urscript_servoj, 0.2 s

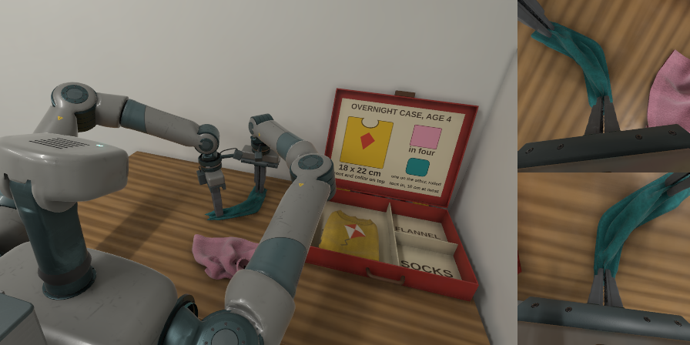R joints 105 12 -103 56 -78 84 -139, 794 -97 25, 14 0 -99, -3 100 0, 4. L joints 120 14 -116 95 117 -64 16, 610 -10 24, 8 -11 -99, -81 -58 0, 4. Torso joints 457. Base. Camera -207 -337 651, 85 21 -48, 27 -96 6
servoj([1.8331, 0.2127, -1.8063, 0.9770, -1.3548, 1.4651, -2.4282]) # right
rq_move(247) # right
servoj([2.0997, 0.2407, -2.0276, 1.6530, 2.0430, -1.1178, 0.2720]) # left
rq_move(247) # left
set_torso([0.457])
set_base([0.000, 0.000, 0.0000])

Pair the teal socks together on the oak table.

servoj([1.8259, 0.2023, -1.8068, 0.9641, -1.3575, 1.4602, -2.4312]) # right
rq_move(245) # right
servoj([2.0925, 0.2472, -2.0324, 1.6560, 2.0343, -1.1128, 0.2703]) # left
rq_move(244) # left
set_base([0.000, 0.000, 0.0001])
